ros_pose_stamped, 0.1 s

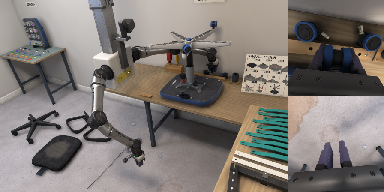R 437 -435 395, -1 0 -100, -94 33 1, 18. L 664 546 730, 1 26 -97, 100 -6 0, 46. Base. Camera 1197 -1262 1640, -51 68 -52, 84 53 -14
right_pose: {position: {x: 0.4373, y: -0.4350, z: 0.3946}, orientation: {x: 0.578, y: -0.816, z: -0.002, w: 0.003}}
right_gripper: {position: 0.0177}
left_pose: {position: {x: 0.6638, y: 0.5460, z: 0.7297}, orientation: {x: -0.723, y: -0.679, z: -0.094, w: 0.090}}
left_gripper: {position: 0.0455}
base: {forward: 0.0000, left: 0.0000, turn_left: 0.000}

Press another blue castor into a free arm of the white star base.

right_pose: {position: {x: 0.4359, y: -0.4349, z: 0.3942}, orientation: {x: 0.578, y: -0.816, z: -0.002, w: 0.003}}
left_pose: {position: {x: 0.6328, y: 0.5482, z: 0.7719}, orientation: {x: -0.746, y: -0.658, z: -0.073, w: 0.069}}
left_gripper: {position: 0.0356}
base: {forward: -0.0001, left: 0.0000, turn_left: 0.000}
